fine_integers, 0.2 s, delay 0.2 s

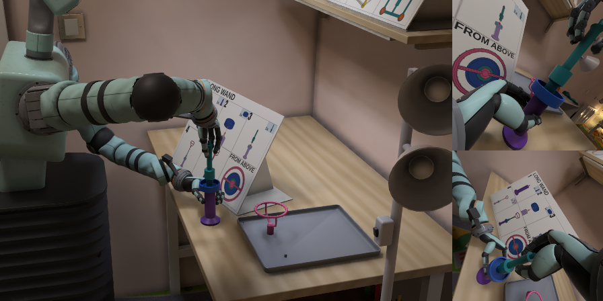R 455 -123 947, -1 -2 -100, 62 79 -2, 17, tips 13 24 104, 17 54 105, 3 55 105. L 457 -117 803, 0 -98 -17, -100 0 0, 23, tips 13 -21 104, 18 -55 105, 5 -56 105. Base. Camera 155 -1522 1555, 22 89 -39, 97 -24 0
45545,-12281,94737,10246,29688,-324,1747,1263,2430,10401,1749,5417,10516,316,5458,10486,45690,-11730,80318,13320,-13388,11197,2263,1332,-2059,10423,1831,-5545,10531,453,-5619,10503,0,0,0

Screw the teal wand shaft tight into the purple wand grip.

45730,-12256,94748,-2460,31324,-129,972,1264,2802,10401,1752,5389,10542,316,4831,10536,45698,-11734,80041,13353,-13405,11179,798,1704,-6464,8016,1634,-2364,8836,431,-3932,9710,-3,-9,1
